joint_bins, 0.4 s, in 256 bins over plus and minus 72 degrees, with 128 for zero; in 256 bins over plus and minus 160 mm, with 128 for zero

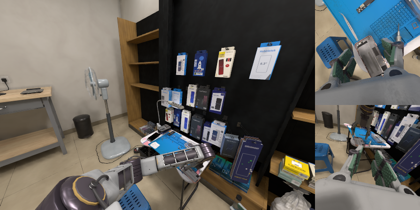R joints 10 32 -39 108 83 -26 127, 532 29 91, 45 87 -21, 89 -46 0, 34. L joints 39 34 -43 92 23 -108 99, 614 319 58, 12 43 -89, 94 -35 -4, 81. Torso joints 45. Camera 88 69 692, 64 69 -33, 73 -68 0

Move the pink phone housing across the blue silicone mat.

128 128 128 128 128 128 128 78 128 122 129 122 120 123 146 185 128
